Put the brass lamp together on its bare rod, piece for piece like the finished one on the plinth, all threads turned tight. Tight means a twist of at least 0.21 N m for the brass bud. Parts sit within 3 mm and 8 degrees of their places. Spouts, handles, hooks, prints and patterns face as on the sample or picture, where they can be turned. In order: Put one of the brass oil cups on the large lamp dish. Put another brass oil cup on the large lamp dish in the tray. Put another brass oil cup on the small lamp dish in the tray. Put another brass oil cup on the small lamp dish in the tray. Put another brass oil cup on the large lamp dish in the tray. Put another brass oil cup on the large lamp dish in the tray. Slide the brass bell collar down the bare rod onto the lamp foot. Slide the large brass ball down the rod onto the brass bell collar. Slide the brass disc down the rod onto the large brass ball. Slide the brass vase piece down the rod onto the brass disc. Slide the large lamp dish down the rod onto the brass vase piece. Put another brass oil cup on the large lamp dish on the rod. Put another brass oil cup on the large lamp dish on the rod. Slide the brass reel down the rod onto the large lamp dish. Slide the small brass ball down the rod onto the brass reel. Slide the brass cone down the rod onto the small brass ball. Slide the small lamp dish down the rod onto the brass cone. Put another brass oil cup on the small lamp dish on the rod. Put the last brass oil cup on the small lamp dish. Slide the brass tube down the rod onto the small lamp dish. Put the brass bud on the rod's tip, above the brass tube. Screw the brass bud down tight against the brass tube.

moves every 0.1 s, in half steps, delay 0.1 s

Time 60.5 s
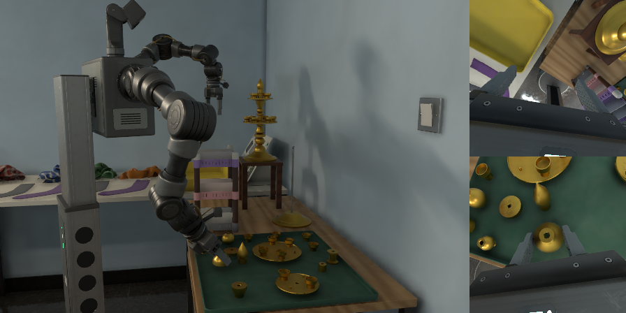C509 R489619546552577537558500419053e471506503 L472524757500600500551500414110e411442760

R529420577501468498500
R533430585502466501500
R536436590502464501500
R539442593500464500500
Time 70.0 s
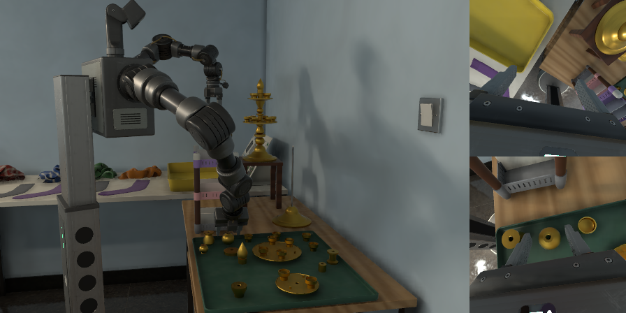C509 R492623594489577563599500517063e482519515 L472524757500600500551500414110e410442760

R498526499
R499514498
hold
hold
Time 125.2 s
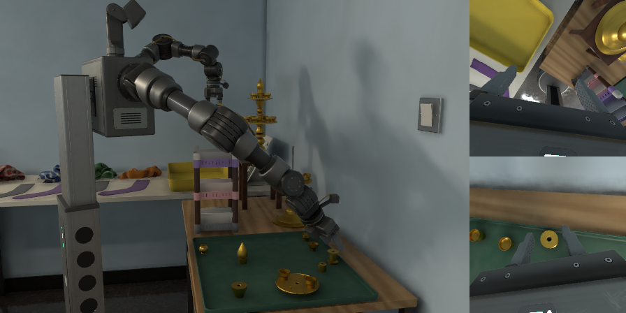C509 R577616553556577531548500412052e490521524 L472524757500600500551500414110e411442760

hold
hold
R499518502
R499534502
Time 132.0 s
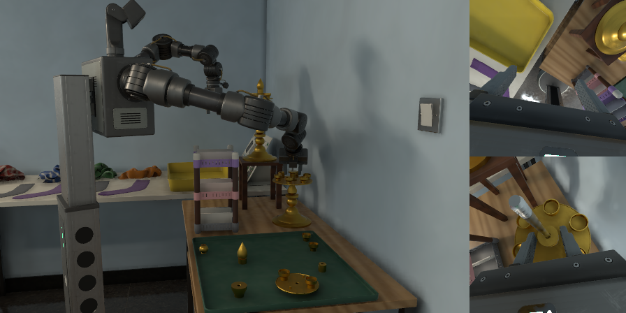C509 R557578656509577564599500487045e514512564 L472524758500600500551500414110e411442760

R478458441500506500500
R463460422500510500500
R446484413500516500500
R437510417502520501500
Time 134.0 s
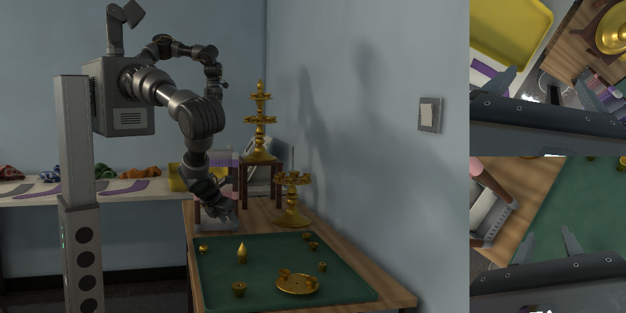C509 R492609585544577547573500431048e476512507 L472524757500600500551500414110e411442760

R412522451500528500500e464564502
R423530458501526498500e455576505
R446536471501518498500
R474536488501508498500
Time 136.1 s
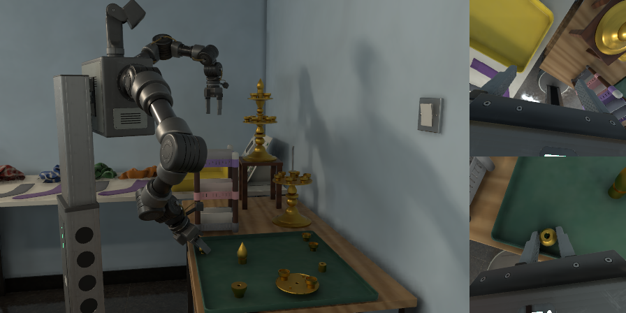C509 R473628574553576537557500418031e464535511 L472524757500600500551500414110e411442760

R499496502
R505474504
R514450508500496500500
R536438521500490500500
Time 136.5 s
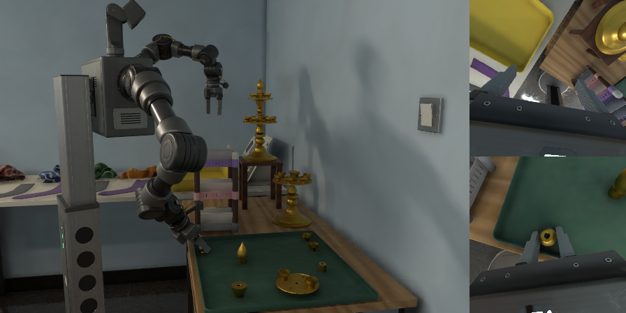C509 R473626575553576537557500418031e464534510 L472524757500600500551500414110e411442760

R558436538500486500500
R579452550500482500500
R591468558500478500500
R591476558500478500500
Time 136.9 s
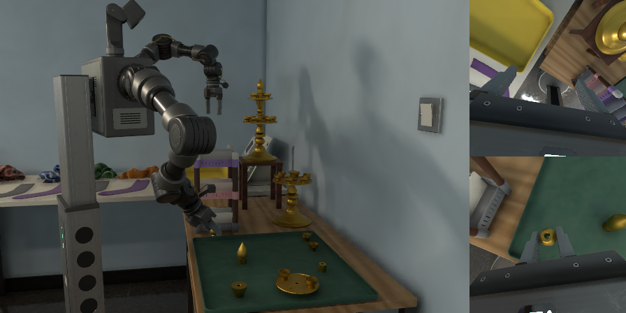C509 R484613582550576541564500423031e471522508 L472524757500600500551500414110e411442760

R591470558500478500500
R585460557499480502500
R579450557499484502500
R573440557500486500500
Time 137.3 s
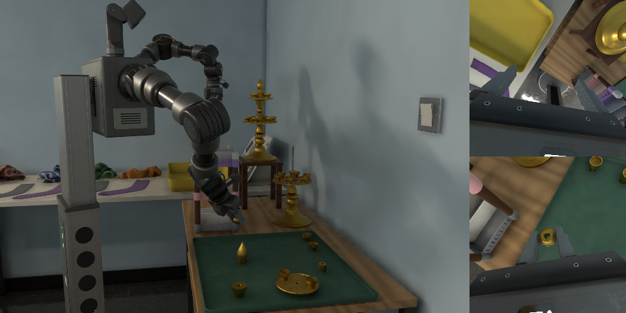C509 R503607594543576549575500434031e479513511 L472524757500600500551500414110e411442760

R569432556500486500500e532472518
R565426555500488500500
R561424556499488502500
R556424558499490502500
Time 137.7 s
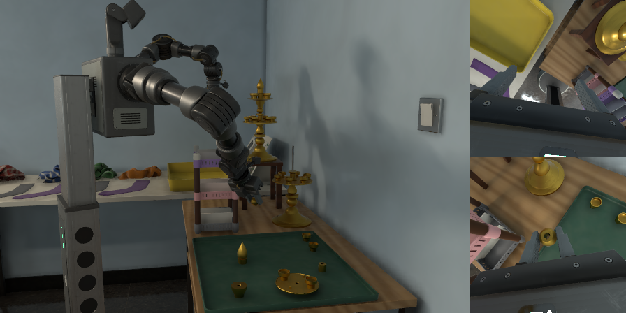C509 R520591608537576553582500442031e487507515 L472524757500600500551500414110e411442760

R557424561500490500500
R557426563498490499500
R555426566498492499500
R553428568500492500500
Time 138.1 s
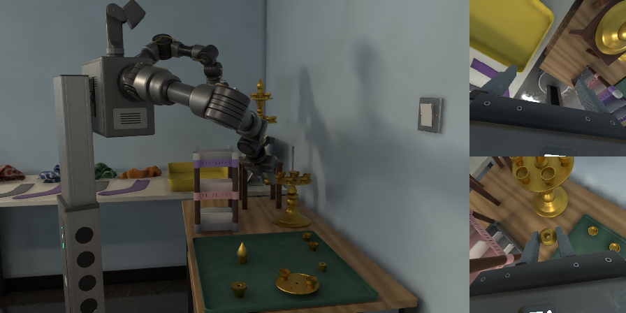C509 R531577619533576555585500448031e494506522 L472524757500600500551500414110e411442760

R552428570500492500500
R552428572500494500500e549480567
R549430573500494500500
R551430575500494500500
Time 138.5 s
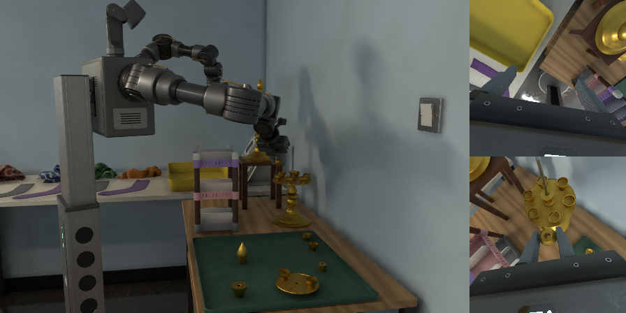C509 R542562634530577557588500453031e504504535 L472524757500600500551500414110e411442760

R550434577501494498500
R549442573499494498500
R545452567500494500500
R531476549500496500500
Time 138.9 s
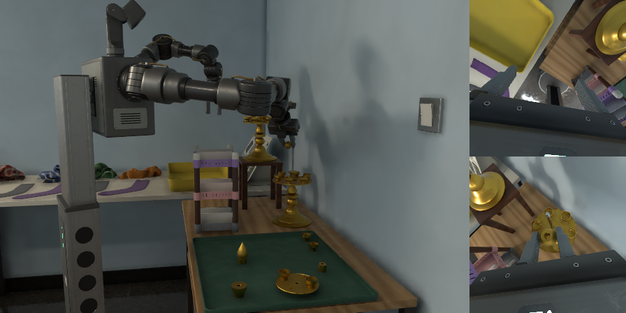C509 R553548650528577558590500457031e513499552 L472524757500600500551500414110e411442760

R520498531
R509506513501498498500
R503502503
hold
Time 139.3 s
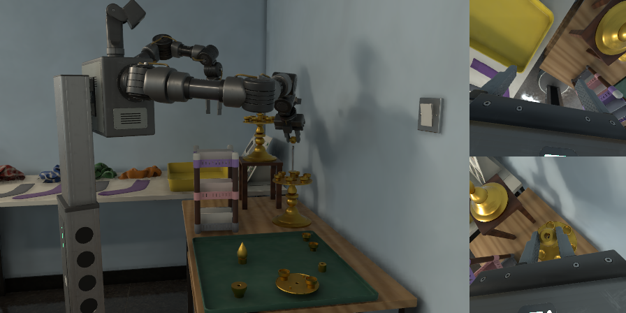C509 R558546657526577559591500459031e516498561 L472524758500600500551500414110e410442760

hold
R498512501
R498524501
R499538502
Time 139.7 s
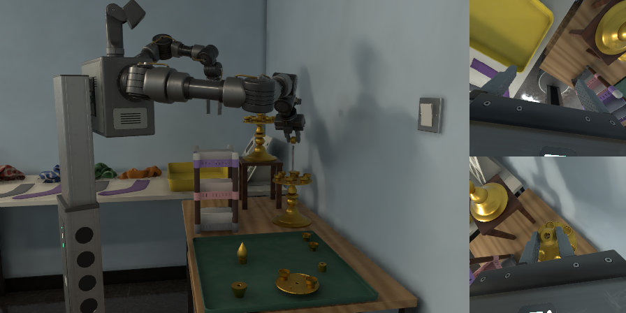C509 R558546657526576559591500459031e516498561 L472524757500600500551500414110e411442760

R500548500
R500566500e495528496
R500580500
R499584498
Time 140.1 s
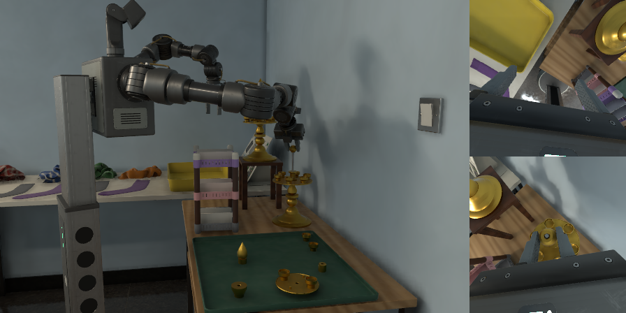C509 R558557658526576559591500460031e515503561 L472524757500600500551500414110e410442760

R499574498
R499554498
R498536499
R500514500
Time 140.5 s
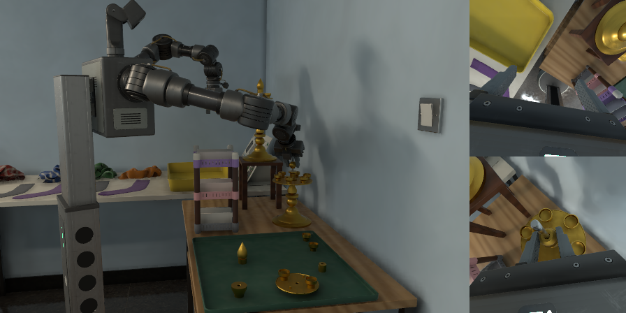C509 R558572658526576559591500460031e513511561 L472524757500600500551500414110e410442760

hold
R500500500
hold
R498500499500500500511
hold
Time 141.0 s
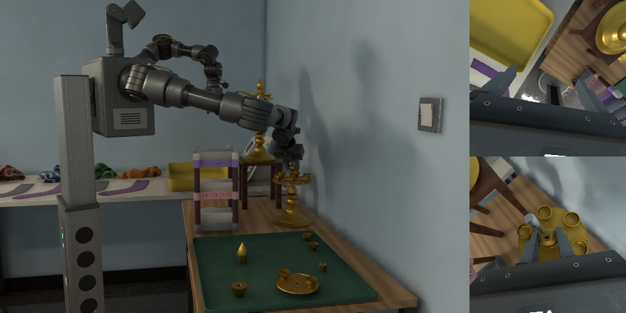C509 R558574658526576559591500459031e513513562 L472524757500600500551500414110e410442760

hold
hold
R499496496
R495482482
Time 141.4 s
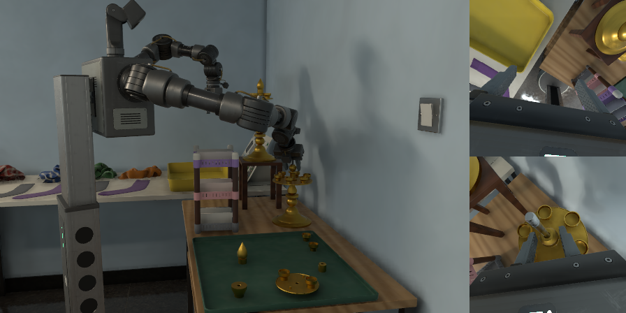C509 R558575658526576559591500460042e513513561 L472524757500600500551500414110e411442760

R486468463500502500516
R475464436500506500500
R467470413500510500500
R467488400500516500500
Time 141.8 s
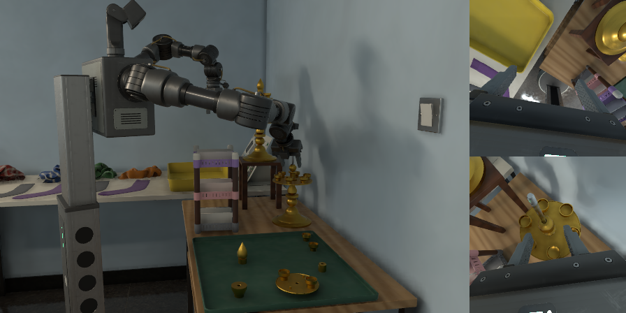C509 R554569648528576558590500457058e511510553 L472524758500600500551500414110e410442760

R469512395499520502500e458484408
R471534400499522502500
R475546403500524500500
R474552405500526500500
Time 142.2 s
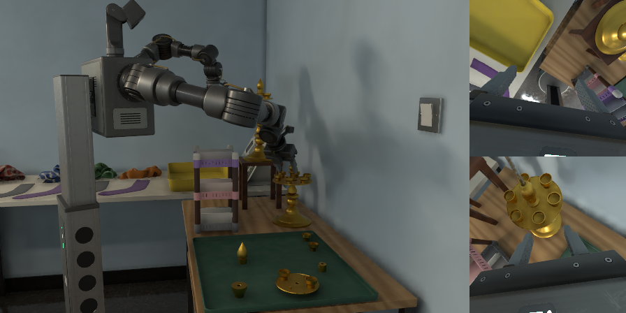C509 R547573624538577552581500442058e500507530 L472524757500600500551500414110e410442760

R475552403500528500500
R472548404500530500500
R471546402500532500500
R469542401500532500500
